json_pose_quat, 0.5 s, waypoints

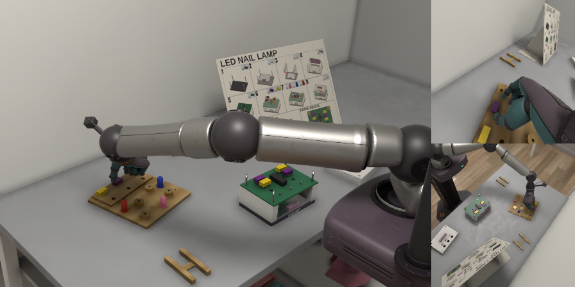R 744 229 52, 40 9 -91, 22 -97 0, 22, tips 15 21 124, 15 73 126, 6 44 74, -10 40 66, -21 39 60. Base. Camera -356 961 891, 62 -61 -49, -69 -73 3
{"arm": {"position": [0.744, 0.229, 0.052], "rotation": [0.025, -0.972, -0.110, -0.206], "gripper": 0.022, "thumb": [0.015, 0.021, 0.124], "index": [0.015, 0.073, 0.126], "middle": [0.006, 0.044, 0.074], "ring": [-0.010, 0.040, 0.066], "little": [-0.021, 0.039, 0.060]}, "base": [0.000, 0.000, 0.000]}

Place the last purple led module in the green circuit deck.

{"arm": {"position": [0.754, 0.231, 0.041], "rotation": [0.026, -0.972, -0.110, -0.207], "thumb": [0.015, 0.022, 0.124], "index": [0.015, 0.073, 0.125], "little": [-0.021, 0.039, 0.059]}}
